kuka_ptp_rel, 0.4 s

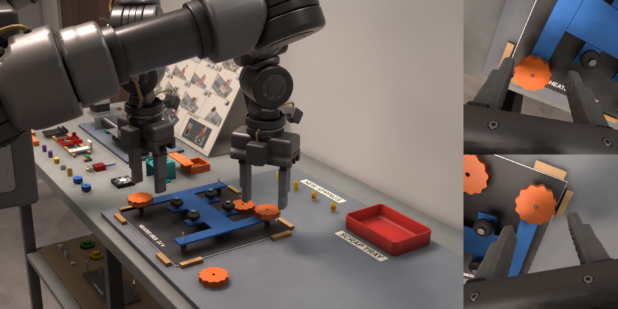R joints 105 10 -116 95 -66 13 135, 524 -91 943, 0 0 -100, 65 -76 0, 58. L joints 120 -2 -128 129 -42 2 -128, 362 67 943, 1 -1 -100, 36 -93 1, 58. Torso joints 740. Camera 15 -1104 1456, 38 86 -36, 91 -41 -1

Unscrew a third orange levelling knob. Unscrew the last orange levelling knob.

R: PTP_REL {A1 -3.40, A2 -1.60, A3 0.87, A4 -4.22, A5 -0.87, A6 -1.62, A7 11.74}
L: PTP_REL {A1 -2.71, A2 -2.21, A3 -0.99, A4 1.25, A5 -0.07, A6 -4.13, A7 -19.80}
